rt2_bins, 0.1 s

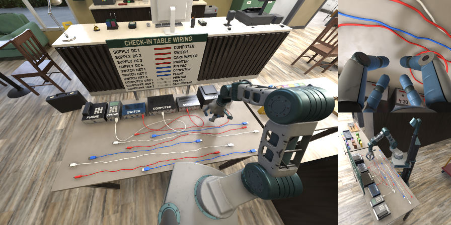R 528 22 62, 9 7 -99, 2 100 7, 37, tips 0 -28 157, 28 0 157, 0 28 157, -28 0 157. Base. Head 16 54. Camera 11 183 722, 57 16 -81, 27 -96 0

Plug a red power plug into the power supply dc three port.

0 117 146 128 128 129 142 196 128 128 128 128 128 128 128 128 128 128 128 128 128 128 128 128 128
